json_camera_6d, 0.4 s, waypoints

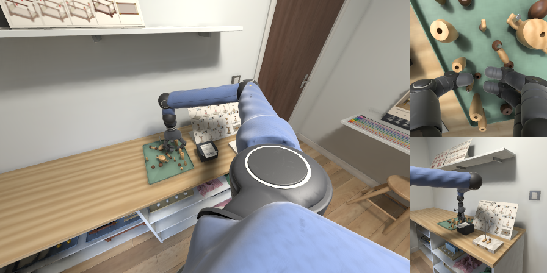R -207 90 962, 0 76 65, -100 6 -7, 18, tips 0 -21 158, 15 20 160, -15 19 160. Base. Head -56 40. Camera 720, 0 -76 -65
{"arm": {"position": [-0.207, 0.090, 0.962], "rotation": [0.095, 0.645, -0.758, -0.995, 0.060, -0.073], "gripper": 0.018, "thumb": [0.000, -0.021, 0.158], "index": [0.015, 0.020, 0.160], "middle": [-0.015, 0.019, 0.160]}, "base": [0.000, 0.000, 0.000], "head": [-0.981, 0.695]}

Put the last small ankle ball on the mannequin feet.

{"arm": {"position": [-0.208, 0.106, 0.977], "rotation": [0.095, 0.645, -0.758, -0.995, 0.060, -0.073], "gripper": 0.018, "thumb": [0.000, -0.021, 0.159], "index": [0.015, 0.020, 0.160], "middle": [-0.015, 0.020, 0.160]}, "base": [0.000, 0.000, 0.000], "head": [-0.978, 0.695]}
